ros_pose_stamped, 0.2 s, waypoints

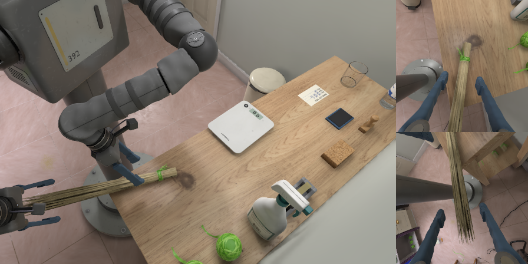R 162 -329 67, -9 49 -87, 67 -62 -42, 91. L 306 -124 73, 37 19 -91, 72 -68 15, 73. Camera 622 -362 799, -25 52 -81, 86 51 6
right_pose: {position: {x: 0.1621, y: -0.3293, z: 0.0673}, orientation: {x: -0.898, y: -0.356, z: -0.051, w: 0.254}}
right_gripper: {position: 0.0907}
left_pose: {position: {x: 0.3061, y: -0.1235, z: 0.0726}, orientation: {x: -0.890, y: -0.403, z: -0.214, w: 0.011}}
left_gripper: {position: 0.0725}

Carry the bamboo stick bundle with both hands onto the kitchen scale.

right_pose: {position: {x: 0.1608, y: -0.3152, z: 0.0453}, orientation: {x: -0.898, y: -0.356, z: -0.051, w: 0.254}}
right_gripper: {position: 0.0637}
left_pose: {position: {x: 0.3181, y: -0.1184, z: 0.0496}, orientation: {x: -0.890, y: -0.403, z: -0.212, w: 0.014}}
left_gripper: {position: 0.0485}
